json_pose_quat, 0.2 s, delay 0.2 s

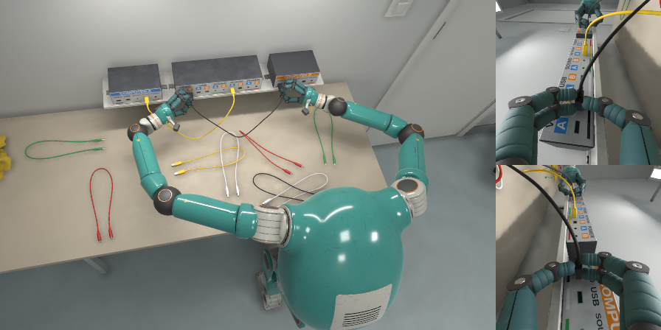R 627 52 194, 46 89 5, -3 -4 100, 5, tips 0 -11 129, 12 11 130, -12 10 131. L 628 401 196, 48 -87 9, 4 -8 -100, 5, tips 0 13 130, 12 -10 130, -12 -10 130. Base. Camera -224 472 1347, 42 -18 -89, -20 -97 10
{"right": {"position": [0.627, 0.052, 0.194], "rotation": [0.174, 0.158, 0.672, 0.703], "gripper": 0.005, "thumb": [0.000, -0.011, 0.129], "index": [0.012, 0.011, 0.130], "middle": [-0.012, 0.010, 0.131]}, "left": {"position": [0.628, 0.401, 0.196], "rotation": [0.184, -0.170, 0.652, -0.716], "gripper": 0.005, "thumb": [0.000, 0.013, 0.130], "index": [0.012, -0.010, 0.130], "middle": [-0.012, -0.010, 0.130]}, "base": [0.000, 0.000, 0.000]}

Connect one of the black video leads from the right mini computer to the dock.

{"right": {"position": [0.628, 0.050, 0.193], "rotation": [0.175, 0.159, 0.672, 0.702], "gripper": 0.008, "thumb": [0.000, -0.014, 0.130], "index": [0.012, 0.013, 0.131], "middle": [-0.012, 0.013, 0.131]}, "left": {"position": [0.626, 0.401, 0.196], "rotation": [0.183, -0.170, 0.652, -0.716], "gripper": 0.008, "thumb": [0.000, 0.015, 0.130], "index": [0.012, -0.012, 0.130], "middle": [-0.012, -0.012, 0.131]}}
